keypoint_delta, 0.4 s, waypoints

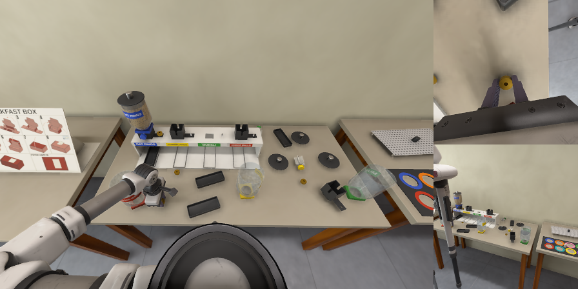R -246 719 297, 0 100 0, -1 0 -100, 26. Base. Head 1 49. Camera 735, 0 75 66, 100 0 0

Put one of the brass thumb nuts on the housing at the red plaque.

R499401500495500489504500511
